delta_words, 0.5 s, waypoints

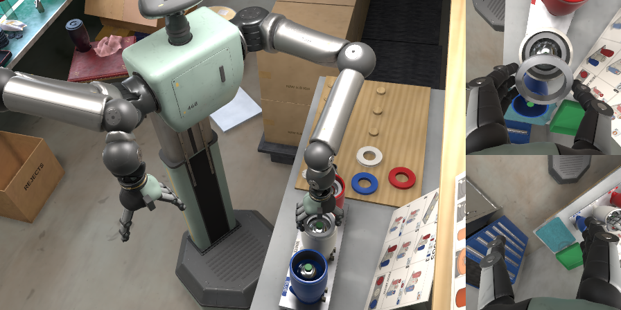R -313 933 607, -1 100 1, 78 0 62, 126, tips 0 -75 145, 23 74 147, 0 74 147, -23 74 147. L 106 1251 758, 0 100 1, 99 1 -10, 91, tips 0 57 145, 23 -48 147, 0 -53 146, -23 -49 147. Base. Camera 2300, -10 76 64, 99 12 0

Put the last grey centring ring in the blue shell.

R right 0i500500500m500500500r500500500 L left 40 down 19 near 102 tipaway 0 close 15t500486501i500506500m500511501r500506500 B500500500
